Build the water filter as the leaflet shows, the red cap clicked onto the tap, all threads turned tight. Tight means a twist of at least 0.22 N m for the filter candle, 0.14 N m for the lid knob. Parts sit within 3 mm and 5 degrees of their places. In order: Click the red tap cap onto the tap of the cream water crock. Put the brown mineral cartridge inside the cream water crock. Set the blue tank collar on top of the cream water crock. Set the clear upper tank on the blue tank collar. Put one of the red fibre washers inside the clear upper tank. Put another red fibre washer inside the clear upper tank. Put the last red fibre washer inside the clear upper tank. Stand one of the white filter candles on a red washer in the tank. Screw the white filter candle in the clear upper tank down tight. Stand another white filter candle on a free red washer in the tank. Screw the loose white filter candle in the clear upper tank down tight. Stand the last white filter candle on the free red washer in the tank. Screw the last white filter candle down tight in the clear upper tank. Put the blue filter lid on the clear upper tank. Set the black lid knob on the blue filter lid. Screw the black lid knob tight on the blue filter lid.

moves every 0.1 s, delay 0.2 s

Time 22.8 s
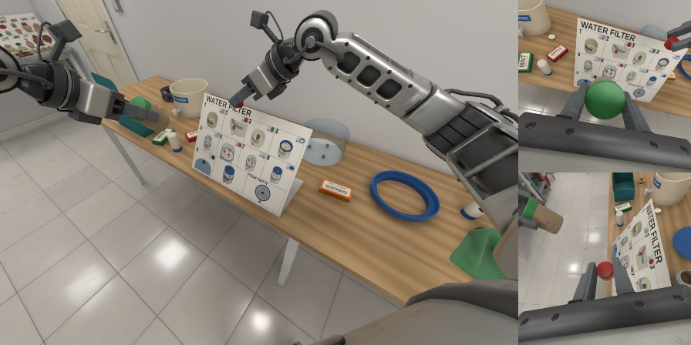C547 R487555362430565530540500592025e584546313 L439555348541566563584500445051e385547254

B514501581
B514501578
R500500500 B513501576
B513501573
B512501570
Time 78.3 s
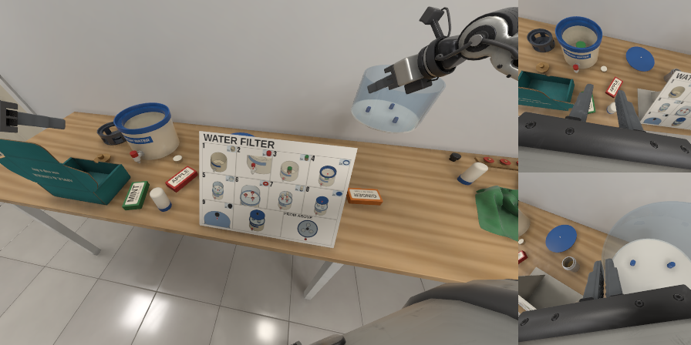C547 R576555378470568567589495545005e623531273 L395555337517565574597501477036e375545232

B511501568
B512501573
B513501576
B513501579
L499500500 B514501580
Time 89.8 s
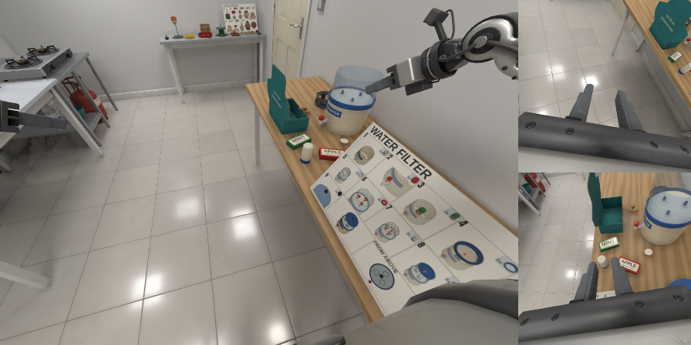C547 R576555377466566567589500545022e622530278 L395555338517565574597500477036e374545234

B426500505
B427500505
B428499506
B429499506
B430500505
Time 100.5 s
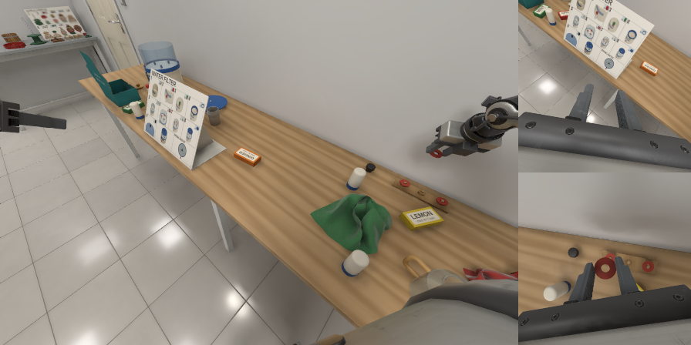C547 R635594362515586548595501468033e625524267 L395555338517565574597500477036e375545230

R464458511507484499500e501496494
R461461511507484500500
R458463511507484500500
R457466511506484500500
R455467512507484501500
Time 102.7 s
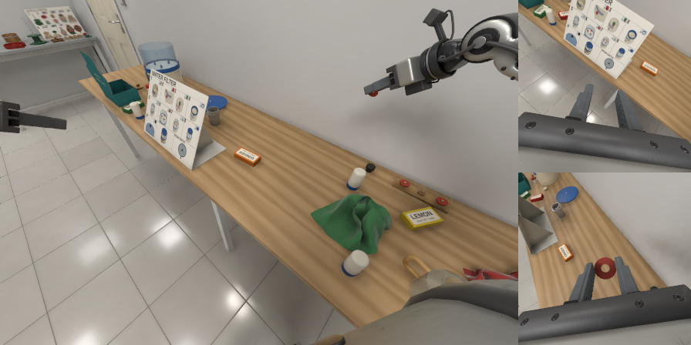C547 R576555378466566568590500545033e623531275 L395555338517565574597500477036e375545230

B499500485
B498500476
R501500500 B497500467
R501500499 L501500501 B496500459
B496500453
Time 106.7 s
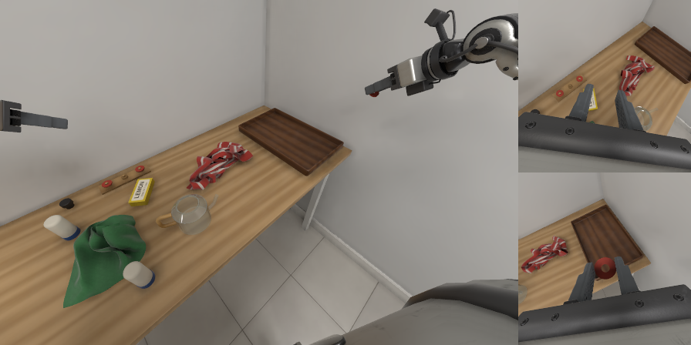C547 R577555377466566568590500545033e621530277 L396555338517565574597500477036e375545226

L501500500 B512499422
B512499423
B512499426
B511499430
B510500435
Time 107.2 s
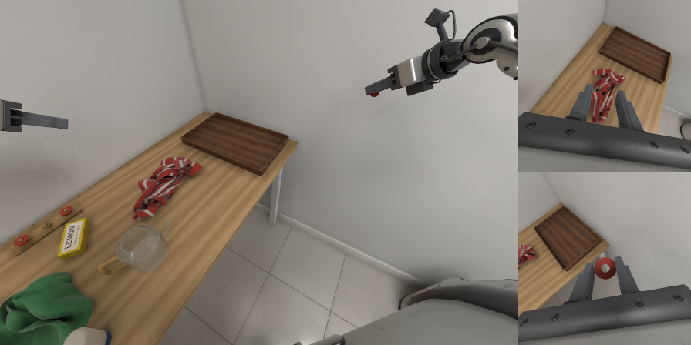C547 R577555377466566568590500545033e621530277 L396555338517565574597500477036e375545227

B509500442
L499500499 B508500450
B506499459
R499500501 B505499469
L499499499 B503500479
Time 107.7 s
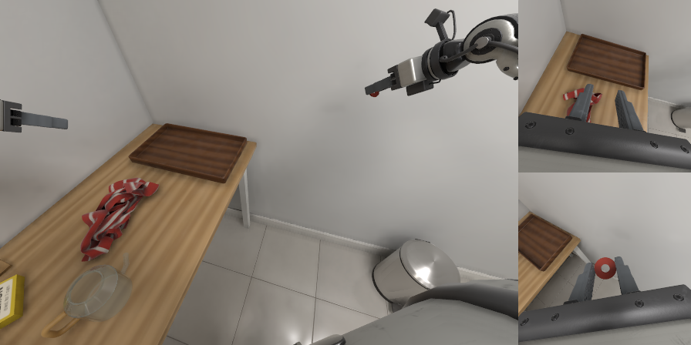C547 R577556377466566568590500545033e622530276 L396555338517565574597500477036e375545228

B502500489
R498499500 L498500498
hold
hold
hold
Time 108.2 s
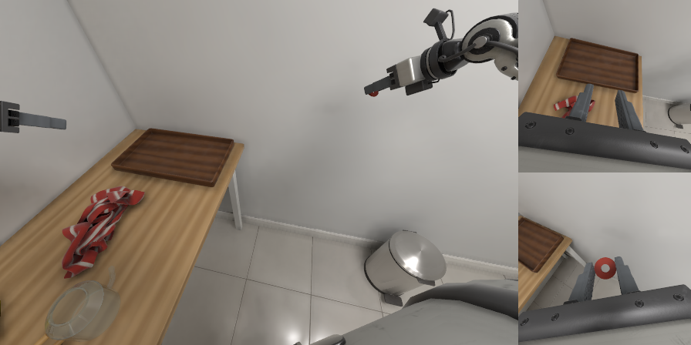C547 R576555378466566568590500545033e623531275 L395555337517565574597500477036e375545230

L498500499500499500500
L488498492499495500500
L476496483498491500500
L464495474497486500500
L457497469496483500503
L456503468496482500500
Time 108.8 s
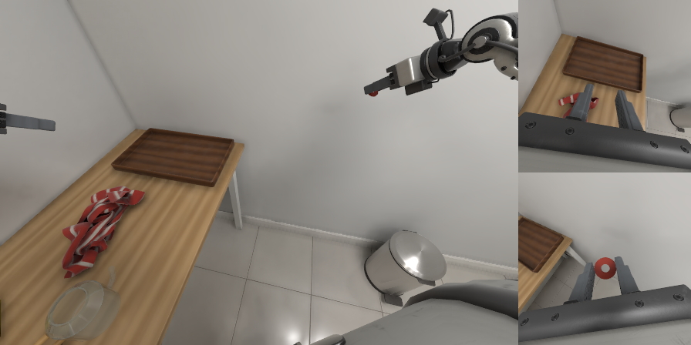C547 R576555378466566568590500545033e622531275 L391555335513566574598500482036e374543226

L457511469496482500504
L458520470496482499500
L459526471496482498503
L459528471496482499500
L460529470496482499503
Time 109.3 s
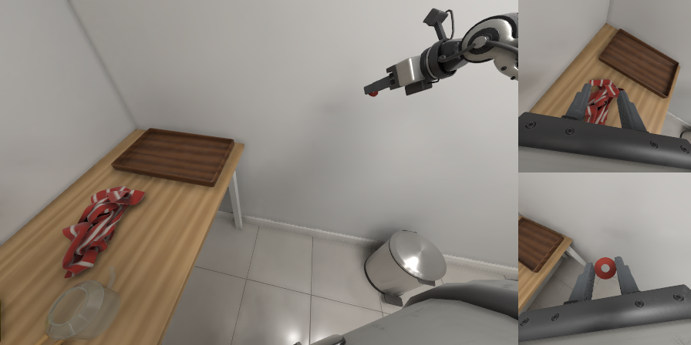C547 R576555378466566568590500545033e623531275 L366558317488571569598499517042e373536209

L462531471496481498500
L464533472496481498500
L465536473496482498500
L467538474497482498503
L470540476497482498500
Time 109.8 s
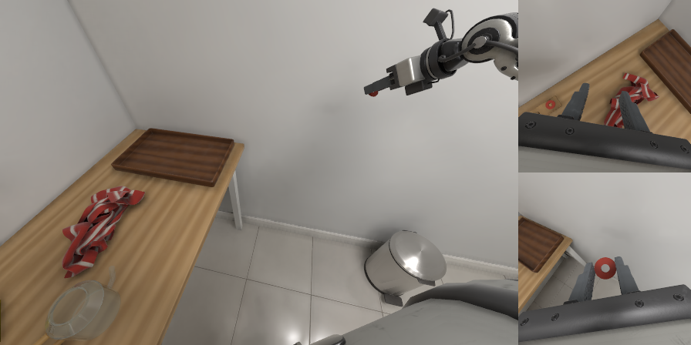C547 R576555378466566568590500545033e623531275 L345575301469577556586499550048e374530200

L473541478497481498500
L476544480497481497500
L477547481497482497500
L479549482497482497500
L481549483498482497500
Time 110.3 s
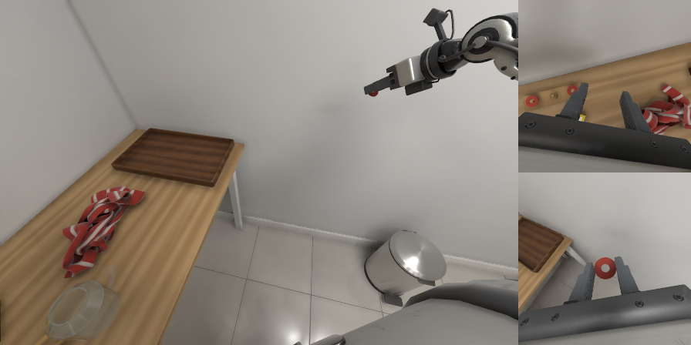C547 R576555378466566568590500545033e623531275 L329597289456581538564498577051e374534201

L482549483498482497500
L482548484498482497500e503527522
L485541487498485498500e504523521
L489530491499489498500
L495516494499494499500
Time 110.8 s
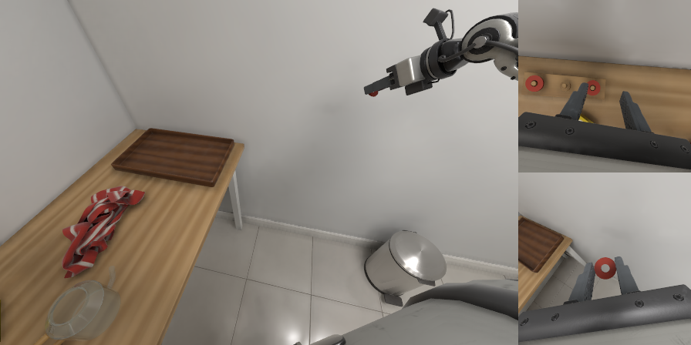C547 R576555378466566568590500545033e623531275 L318625279452586518534499594051e374548211

L499505497
hold
L500500500500500500500
hold
L499501501
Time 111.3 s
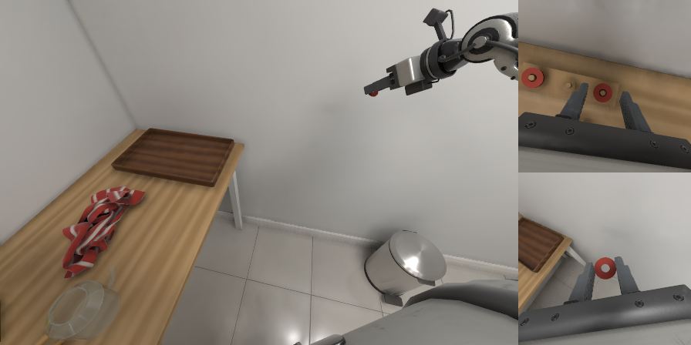C547 R576555378466566568590500545033e623531275 L315633276452587512524500597051e376553215

L497506501
L495511501
L497513501
L499511501
L500507500
hold
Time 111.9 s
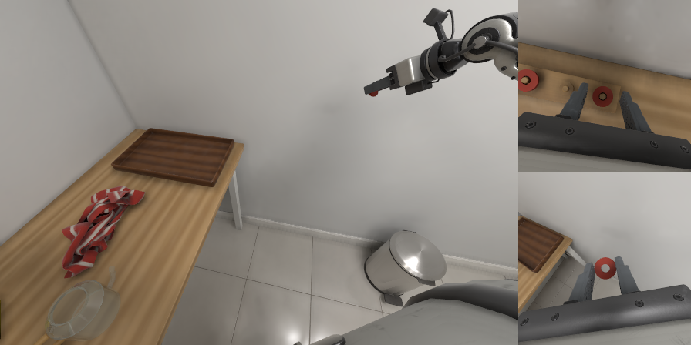C547 R576555378466566568590500545033e623531275 L313637277452587512523500597051e377556218

hold
hold
L501500499
L501499499500500500460
L500499499500500500460
L500500500500500500460
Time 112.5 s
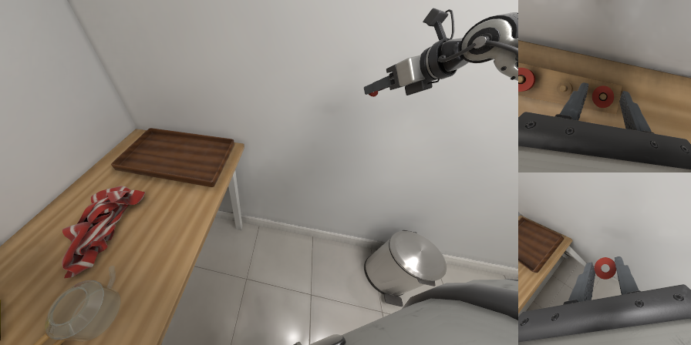C547 R576555378466566568590500545033e623531275 L313639277452587512524500597051e377557219

L500500500
hold
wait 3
L500486500500501500500
L501471501501503501500
L509463507501509501500
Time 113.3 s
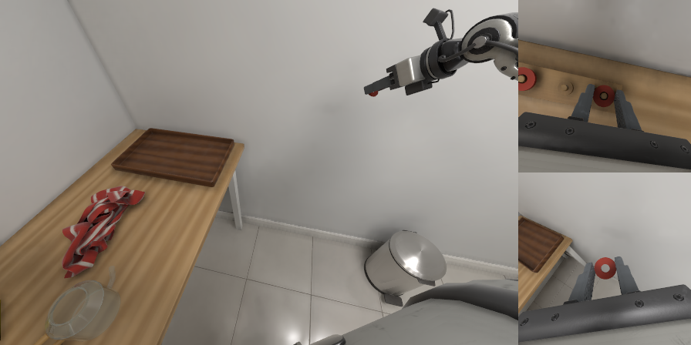C547 R576555378466566568590500545033e623531275 L314638276452587512524500597033e377557218

L520463514502515502500
L531466521503518502500
L540471525503519501500
L543474527503518501500
L544475527504518501500
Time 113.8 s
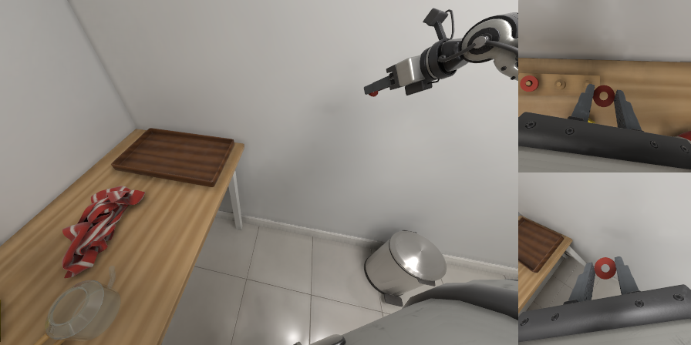C547 R576555378467566568590500545033e623531275 L322621282452585524543498590033e374544208

L544475527504518501500
L543474527503518501500
L544474528503518501500
L544474527503518501500
L544474526504519500500
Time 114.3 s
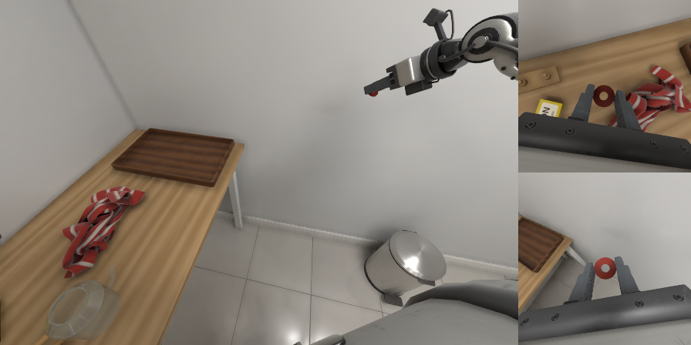C547 R576555378467566568590500544033e623531275 L348605298464581546573495568033e373538204

L544474526504519500500
L545474526504518501500
L545474526503518501500
L545474526503518501500
L544474526504518501500e500507521
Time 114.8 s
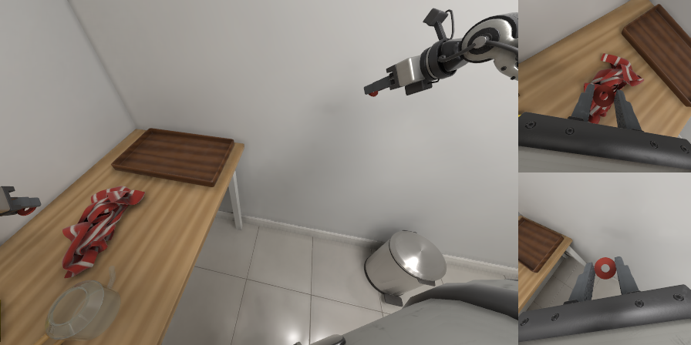C547 R576555378467566568590500544033e623531275 L370592311479577560591492541033e373539207

L544474526504518501500
L545474525503518501500
L546475524503518501500
L545474525504518501500
L545474525504518501500
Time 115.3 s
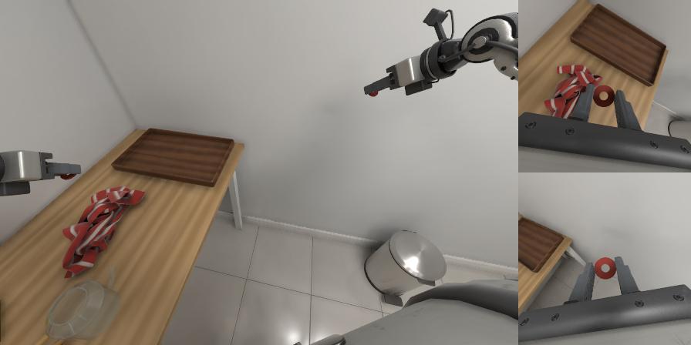C547 R576555378467566568590500544033e623531275 L398576326502573569600494504033e374545219

L545474524504518501500
L545474524503518501500
L545474524503518501500
L545474523504518501500
L542476521504517501500
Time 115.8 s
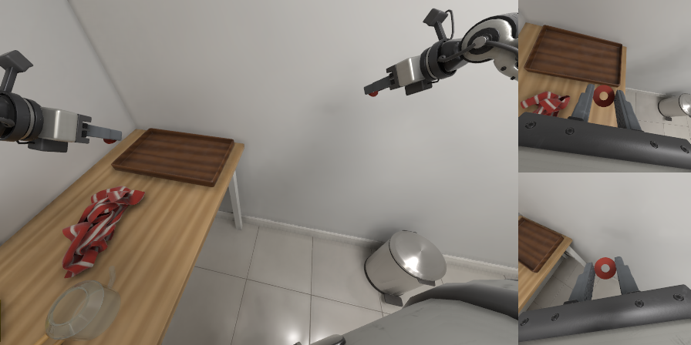C547 R576555378467566568590500544033e623531275 L423561339524569569595497470033e378548239

L531489516503514501500
L519502509502511500500
L508505503502507499500
hold
hold
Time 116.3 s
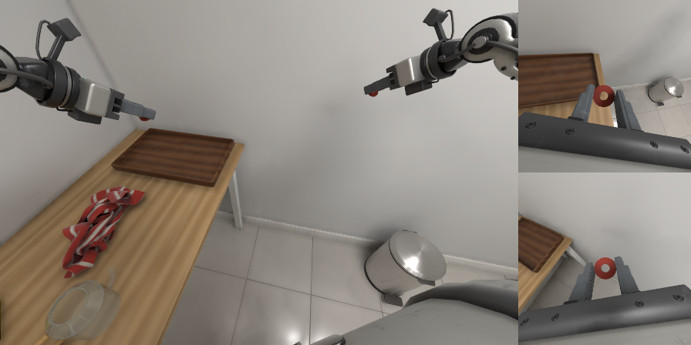C547 R576555378466566568590500545033e622531275 L439555347540566564584500446033e385548255

hold
hold
B498500500
B494500498
B490500497
B486500496
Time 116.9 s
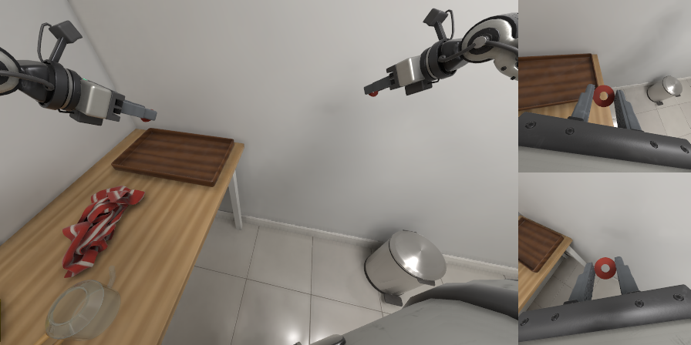C547 R576555378467566568590500545033e623531275 L440555348542565563583500445033e386549254

B482500494
B477500493
B473500492
B470500491
B467501489
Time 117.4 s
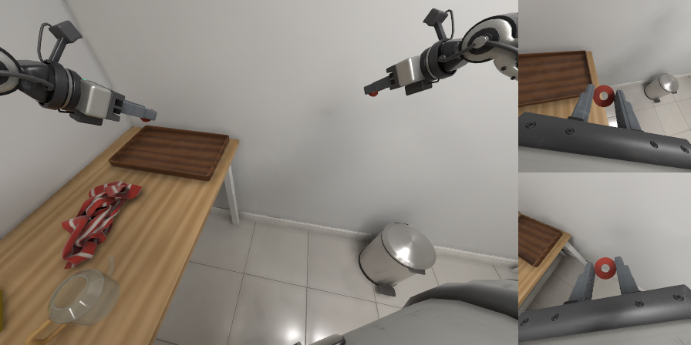C547 R576556378466566568590500545033e622531276 L440555348542565563583500445033e385549255

B463501488
B459500487
B455500486
B452501485
L500500500 B449501484
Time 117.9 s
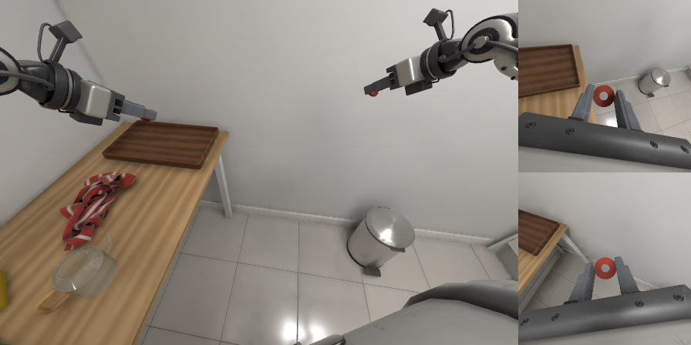C547 R576555378467566568590500544033e622531278 L440555348542565563583500445033e385549256

B446501483
B444501483
B441501482
B438501481
L501499500 B436501480
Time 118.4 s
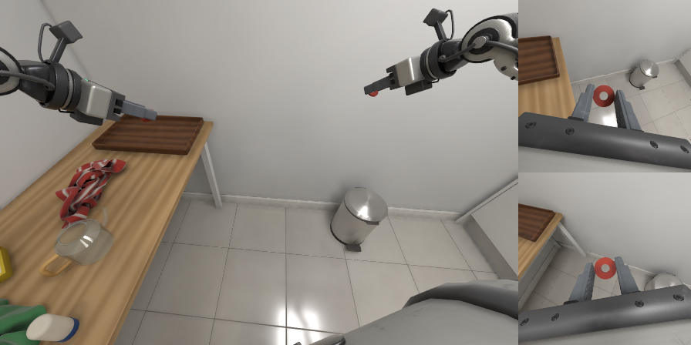C547 R576555378466566568590500545033e622531275 L440555348542565563583500445033e386549254

R501499499 B434501479
L500500500 B432501478
B431502478
B429502478
B428501478
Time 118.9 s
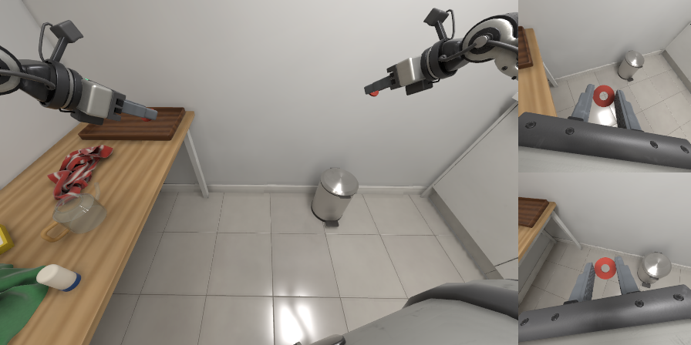C547 R576555377466566568590500545033e621531279 L440555348542565563583500445033e384549257

B427501477
B426502477
B426502477
B425502477
B425501476
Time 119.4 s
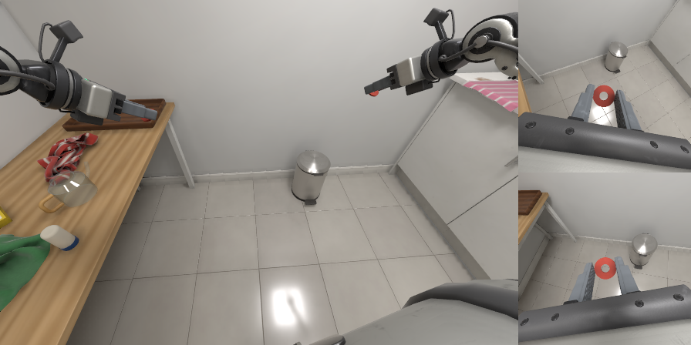C547 R576555377466566568590500545033e621531280 L440555348542565563583500445033e384549257

B425501476
B426502477
B426502477
R499500500 B427501477
B428501478
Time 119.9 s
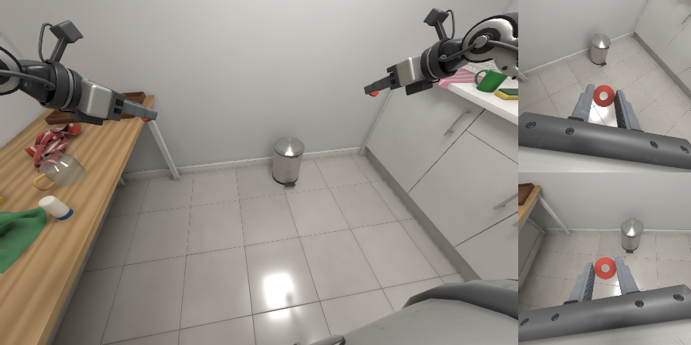C547 R576555378466565568590500545033e621531280 L440555348542565563583500445033e384549257

B430502478
B431502478
B433501479
B435501480
B437501480
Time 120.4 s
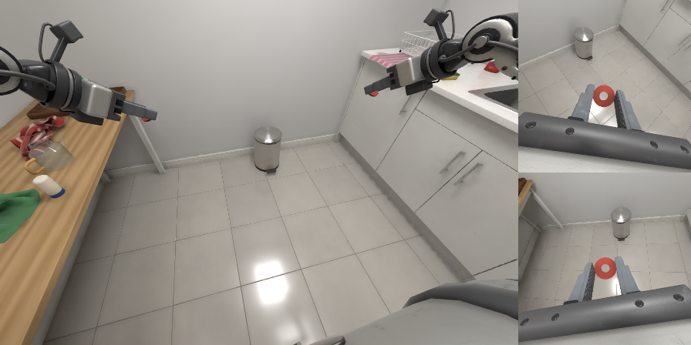C547 R576555378466566568590500545033e623531275 L440555348542565563583500445033e386549255

B439501481
R499500500 L499500500 B441501482
B444501483
B447501483
B450501484
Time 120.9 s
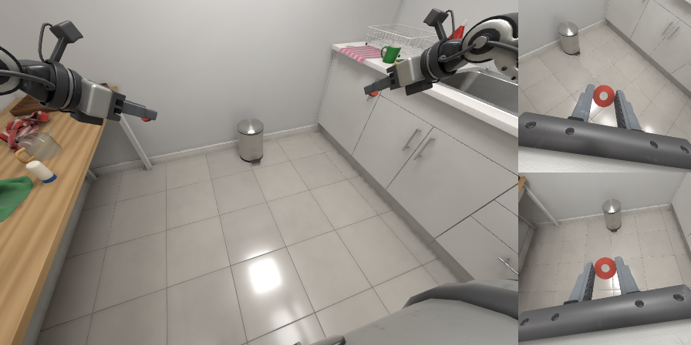C547 R576555378466565568590500545033e621531279 L440555348542565563583500445033e385549257

B453500485
B456500487
B460501488
B464501488
B467500489
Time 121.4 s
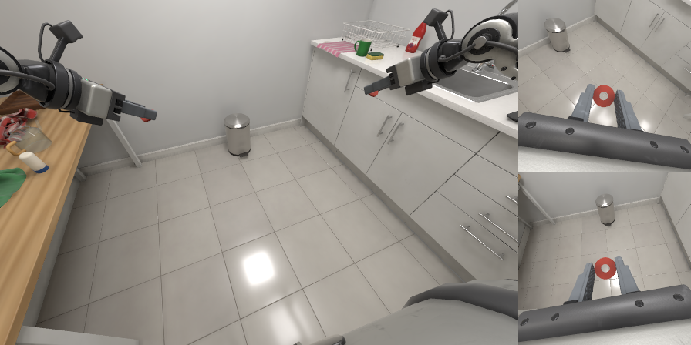C547 R576555378466565568590500545033e622531277 L440555348542565563583500445033e385549256

B471500491
B475500493
B479500494
B483500494
B487500495
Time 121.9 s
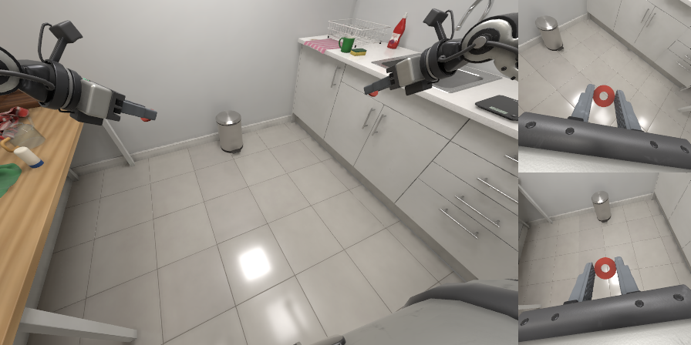C547 R576555378466565568590500545033e622531276 L440555348542565563583500445033e385549256

B491500497
B495500499
B497500501
B494500507
B486500515
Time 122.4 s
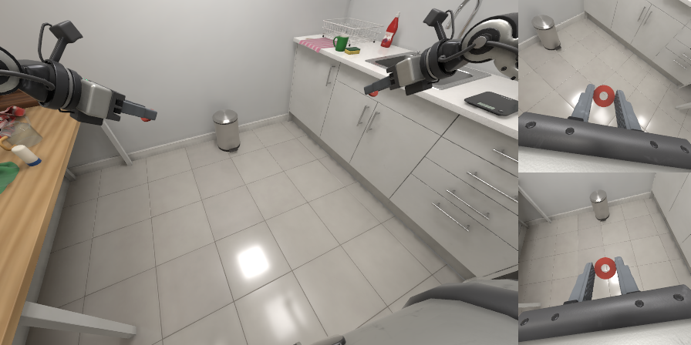C547 R576555378466565568590500545033e623531275 L440555348542565563583500445033e386549255

R500499499 B477500524
R499498499 L499499497 B470499532
L499499498 B463498540
B456498547
L500499499 B450498553
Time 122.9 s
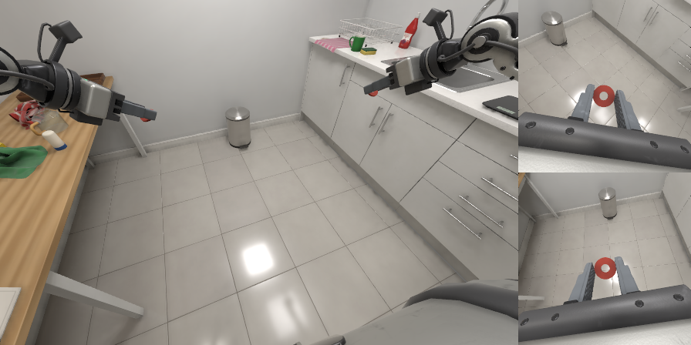C547 R576555378466566568590500545033e623531275 L440555348542565563583500445033e386549258

B445497559
B441497564
R500500500 B437496568
R499500500 L500500499 B434495572
B432495574
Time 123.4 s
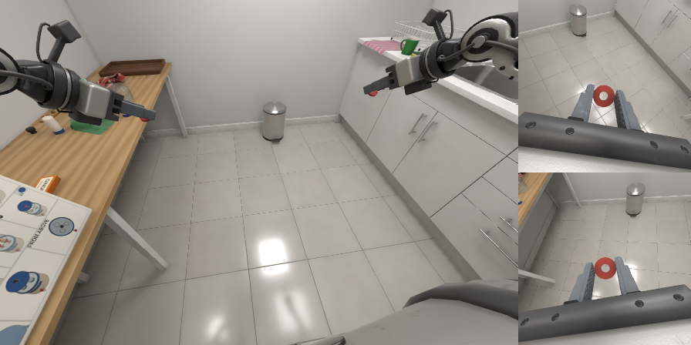C547 R576555378467566568590500545033e623531275 L439555348542565563583500445033e386549261

B431495576
B430495576
B430495575
B432496574
B434496572
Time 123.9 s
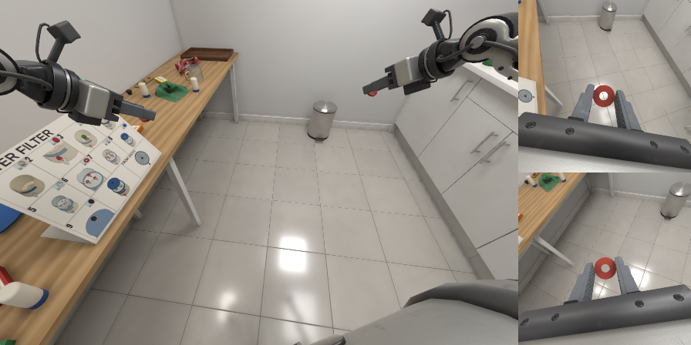C547 R576555378467566568590500544033e623531276 L439555347542565563583500445033e386549261

L500500501499499500500 B437496568
B441496563
B446497559
L501501501 B451497553
B457498546
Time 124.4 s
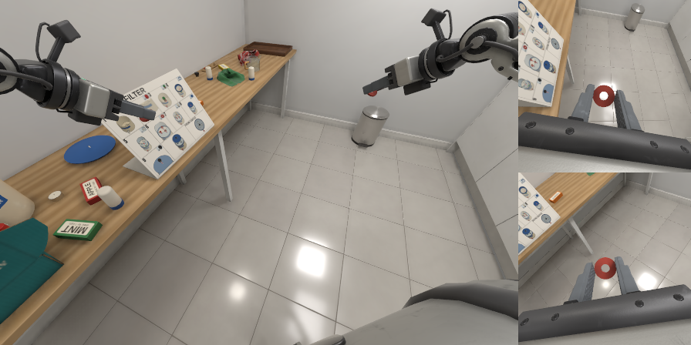C547 R576555378467566568590500544033e623531276 L439555347542565563584500445033e385549260

R501500500 B464499539
B471499532
R501501501 L500501502 B479499524
L501501502 B486500515
R502501500 L502500502500501500500 B494500507
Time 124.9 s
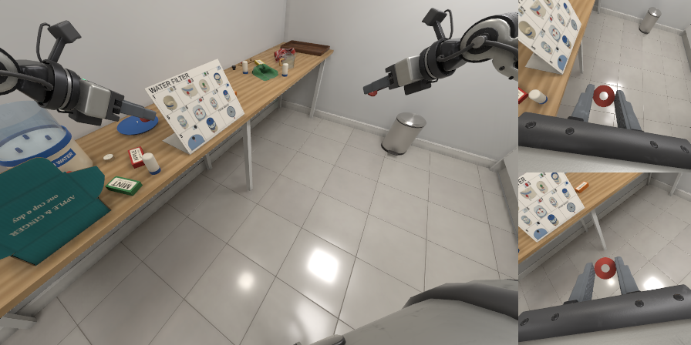C547 R576555378467566568590500544033e623531276 L439555347542565563584500445033e386549257

hold
R500501501
hold
hold
hold
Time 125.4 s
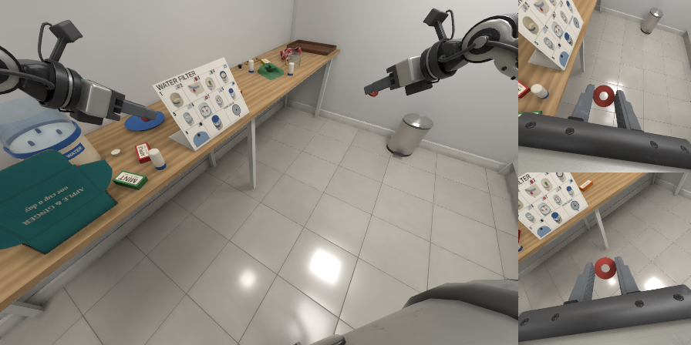C547 R576556378466566568590500545033e623531275 L440555348542565563583500445033e386549254

B506500507
B518500520
R498501502 B533501536
B545502549
R497501503 L497502502 B553503559
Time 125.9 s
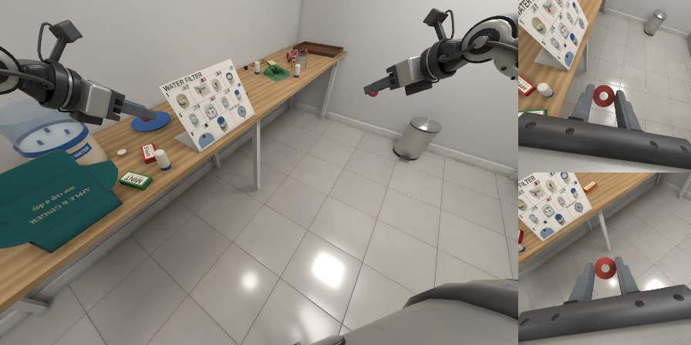C547 R576555378466565568590500545033e623531272 L440555348542565563583500445033e386549255

L498501500 B557503564
B558503564
B553503559
B545503550
B533502537
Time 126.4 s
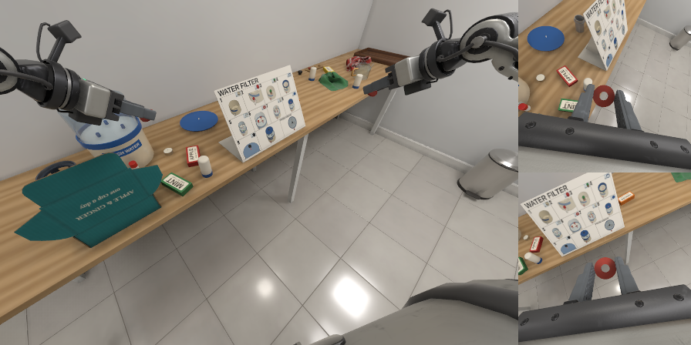C547 R576556378466566567590500545033e624531269 L440555347542565563583500445033e387549254

B519501522
R503499497 L502498499 B507500508
L503498498 B508500505
L502499499 B518500510
B531500517
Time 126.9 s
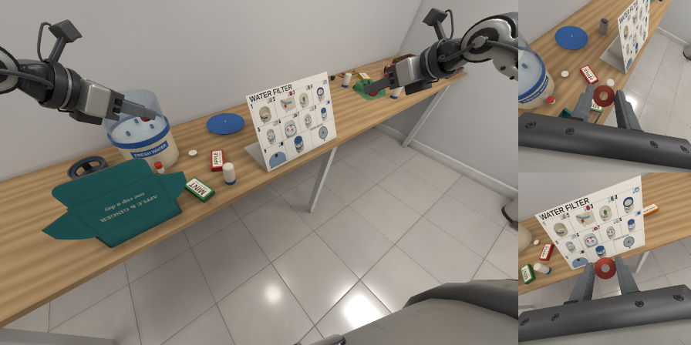C547 R576555378467566568590500544033e623531275 L440555348542565563583500444033e386549255

B542500523
R499501502 L499501501 B550501529
B557502533
B562502535
B565502536
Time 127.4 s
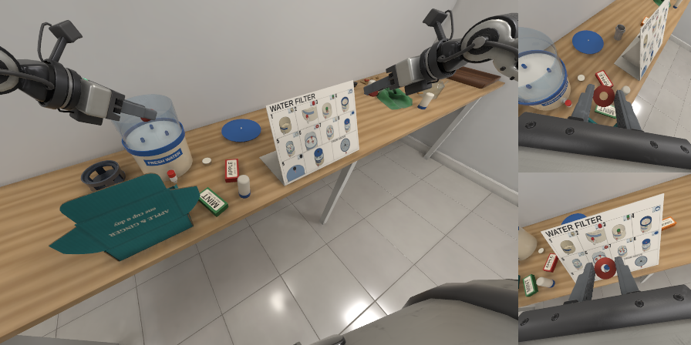C547 R576555378466565568590500545033e624531271 L440555348542565563583500445033e387549253

B565502537
B563502536
B559502534
B553502531
B546502527
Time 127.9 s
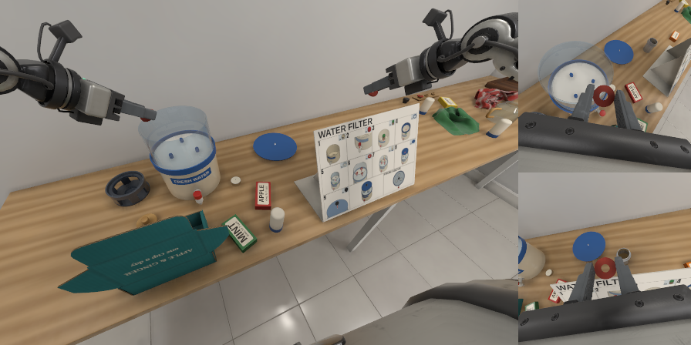C547 R576556378467566568590500545033e624531270 L440555348542565563583500445033e387549253

B537501522
B527500516
R502499498 B516500509
hold
hold
